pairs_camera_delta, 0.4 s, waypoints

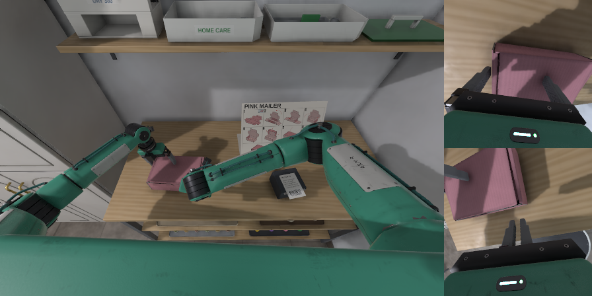R -108 168 690, -18 29 94, 97 22 11, 10. L -286 70 825, 21 61 76, 98 -7 -21, 109. Base. Head 2 52. Camera 778, 0 -61 -79

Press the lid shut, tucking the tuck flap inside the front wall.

R: position x=+112 y=+0 z=-23 rotation rx=+0.9 ry=-11.5 rz=+14.9 grip=+4 | L: position x=+0 y=-8 z=-10 rotation rx=+0.1 ry=-0.7 rz=+0.2 grip=+1 | base forward=+0 left=+0 turn_left=+0.0 | head pan=+0.1 tilt=-0.1
